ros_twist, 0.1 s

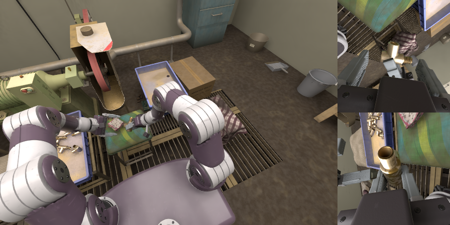R 472 35 626, 28 73 -62, 13 -67 -73, 31. L 492 107 671, 15 -66 -73, 67 -48 57, 94. Camera 9 -27 1378, 52 -22 -82, -38 -92 0

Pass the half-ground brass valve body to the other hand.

right_twist: {linear: {x: 0.000, y: 0.000, z: 0.000}, angular: {x: 0.00, y: 0.00, z: 0.00}}
right_gripper: {position: 0.021}
left_twist: {linear: {x: -0.017, y: 0.083, z: 0.086}, angular: {x: 0.00, y: 0.00, z: 0.00}}
left_gripper: {position: 0.094}
